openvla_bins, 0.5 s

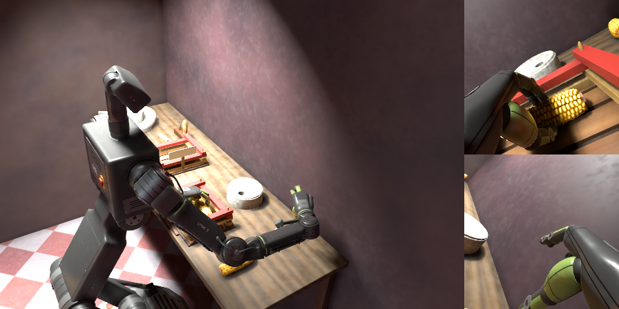R 252 201 1566, 2 25 97, -4 -97 25, 96, tips 15 -12 123, 23 102 126, 6 106 126, -10 41 66, -22 39 60. L -133 233 1730, 42 73 54, -77 60 -20, 38, tips 16 -19 124, 23 -72 125, 6 -73 125, -10 -43 56, -22 -41 51. Base. Camera 1175, 5 -84 -53

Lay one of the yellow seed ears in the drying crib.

128 149 141 104 142 119 187 128 142 129 128 112 129 128 112 128 128 128 128 128 128 128 128 127 128 129 129 127 120 127 143 130 129 119 129 128 118 130 128 128 128 128 128 128 128 128 128
